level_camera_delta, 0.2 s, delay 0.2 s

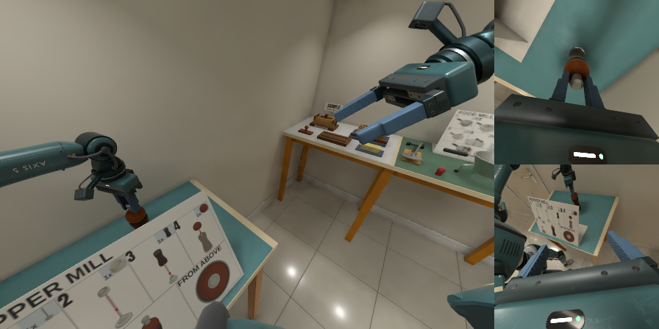R 183 102 280, -79 61 9, 17 7 98, 110. L -358 394 347, 0 100 -1, -96 0 27, 29. Base. Camera 578, 0 56 83, 100 0 0

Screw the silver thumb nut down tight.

R500500500 L500498500500411501500 B500500500
